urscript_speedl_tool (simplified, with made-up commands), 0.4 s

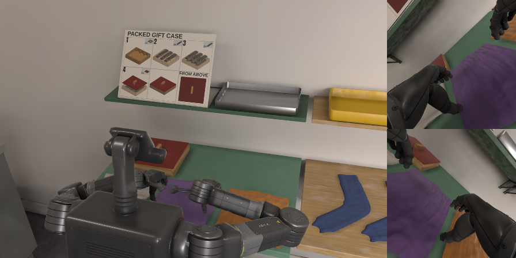R 8 955 1097, 7 97 23, 21 -24 95, 75, tips 15 1 125, 21 91 126, 4 92 125, -12 92 122, -28 93 108. L -182 955 1162, 8 97 23, -41 24 -88, 75, tips 15 -1 124, 21 -92 125, 4 -92 125, -13 -92 122, -28 -94 108. Base. Camera 1788, -2 50 86, 100 5 0

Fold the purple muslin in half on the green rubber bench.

right: speedl(in_tool([0.003, 0.007, 0.011, 0.07, 0.01, 0.00]), a=5)
right: rq_move(53)
right: set_thumb([0.000, 0.000, 0.000])
right: set_index([0.000, 0.000, 0.000])
right: set_middle([0.000, 0.000, 0.000])
right: set_ring([0.000, 0.000, 0.000])
right: set_little([0.000, 0.000, 0.000])
left: speedl(in_tool([-0.004, -0.008, 0.011, -0.07, 0.00, 0.00]), a=5)
left: rq_move(54)
left: set_thumb([0.000, 0.000, 0.000])
left: set_index([0.000, 0.000, 0.000])
left: set_middle([0.000, 0.000, 0.000])
left: set_ring([0.000, 0.000, 0.000])
left: set_little([0.000, 0.000, 0.000])
set_base([0.000, -0.001, 0.000])
